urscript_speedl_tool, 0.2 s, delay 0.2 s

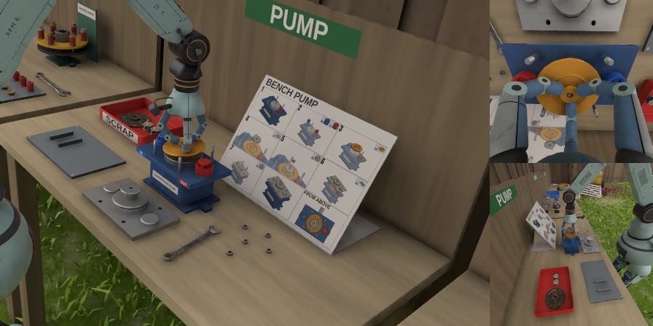R -77 627 1215, 1 100 0, -24 0 97, 24, tips 0 -21 132, 15 9 131, -18 10 132. Base. Camera 758, 6 48 88, 99 -12 0

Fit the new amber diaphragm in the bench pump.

speedl(in_tool([0.004, 0.001, 0.037, 0.00, 0.00, 0.00]), a=5)
rq_move(239)
set_thumb([0.000, 0.000, 0.000])
set_index([0.000, 0.000, 0.000])
set_middle([0.000, 0.000, 0.000])
set_base([0.000, 0.000, 0.00])
